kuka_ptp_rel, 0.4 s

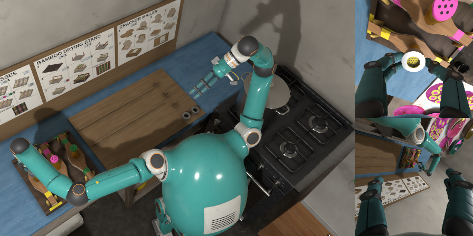R joints 168 53 -50 80 -37 92 154, 182 37 636, 0 67 -75, -64 58 51, 126, tips 0 -75 146, 12 74 147, -12 74 147. L joints 136 130 -112 76 -84 94 -165, 283 714 147, 2 0 -100, -74 -68 -1, 39, tips 0 29 145, 12 -28 146, -12 -27 146. Torso joints 401. Base. Camera -459 524 1600, 46 -31 -83, -37 -92 13

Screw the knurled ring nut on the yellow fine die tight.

L: PTP_REL {A1 -1.41, A2 -0.08, A3 0.75, A4 0.12, A5 0.49, A6 -0.47, A7 10.69}
L: GRIP(48.3)
L: SET_thumb({thumb_x 0.0, thumb_y 11.5, thumb_z 2.2})
L: SET_index({index_x 0.0, index_y -10.9, index_z 1.2})
L: SET_middle({middle_x 0.0, middle_y -10.0, middle_z 1.3})
